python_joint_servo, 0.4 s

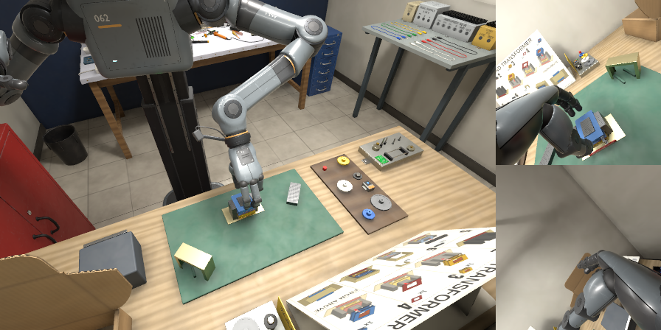R joints -6 52 23 144 -134 57 -62, 492 -186 413, 64 75 -13, 73 -66 -19, 96, tips 17 -13 122, 29 106 123, 6 107 125, -18 107 121. L joints 28 74 -60 129 20 -70 92, 501 228 89, 1 -2 -100, -96 -27 0, 57, tips 17 -10 124, 27 -83 125, 6 -83 125, -13 -40 67. Torso joints 786. Base. Camera 934 179 637, -70 10 -71, 18 98 -3
right.servo_j([-0.097, 0.903, 0.402, 2.510, -2.331, 0.988, -1.083])
right.gripper.move(0.096)
right.move_thumb(0.017, -0.013, 0.122)
right.move_index(0.029, 0.106, 0.123)
right.move_middle(0.006, 0.107, 0.125)
right.move_ring(-0.018, 0.107, 0.121)
left.servo_j([0.492, 1.288, -1.054, 2.258, 0.342, -1.220, 1.602])
left.gripper.move(0.057)
left.move_thumb(0.017, -0.010, 0.124)
left.move_index(0.027, -0.083, 0.125)
left.move_middle(0.006, -0.083, 0.125)
left.move_ring(-0.013, -0.040, 0.067)
torso.move(0.786)
base.move(0.000, 0.000, 0.000)

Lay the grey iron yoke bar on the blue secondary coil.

right.servo_j([-0.096, 0.903, 0.403, 2.510, -2.330, 0.989, -1.083])
left.servo_j([0.454, 1.353, -1.011, 2.275, 0.389, -1.338, 1.790])
left.gripper.move(0.048)
left.move_thumb(0.017, -0.015, 0.124)
left.move_index(0.026, -0.079, 0.124)
left.move_middle(0.006, -0.078, 0.125)
left.move_ring(-0.013, -0.040, 0.068)
